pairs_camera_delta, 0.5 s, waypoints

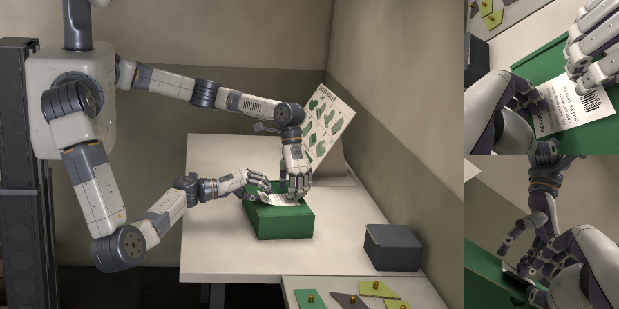R 85 109 1577, 81 48 34, 57 -80 -20, 21, tips 15 28 123, 21 65 126, 5 64 125, -13 64 122, -28 67 109. L 160 104 1614, -12 84 53, -32 -54 78, 40, tips 15 -19 124, 21 -74 125, 4 -75 125, -12 -76 122, -28 -78 110. Base. Camera 745, 5 -94 -35

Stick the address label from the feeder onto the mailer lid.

R: position x=-8 y=+3 z=-1 rotation rx=-0.1 ry=-0.1 rz=+0.2 grip=+11 thumb thumb_x=-1 thumb_y=-11 thumb_z=+1 index index_x=+0 index_y=+0 index_z=+0 middle middle_x=+0 middle_y=+0 middle_z=+0 ring ring_x=+0 ring_y=+0 ring_z=+0 little little_x=+0 little_y=+0 little_z=+0 | L: position x=-1 y=+4 z=+3 rotation rx=+0.5 ry=-0.1 rz=+0.3 grip=+5 thumb thumb_x=+0 thumb_y=+0 thumb_z=+0 index index_x=+0 index_y=-7 index_z=+1 middle middle_x=+0 middle_y=-3 middle_z=+1 ring ring_x=+0 ring_y=+0 ring_z=+0 little little_x=+0 little_y=+0 little_z=+0 | base forward=+0 left=+0 turn_left=+0.0
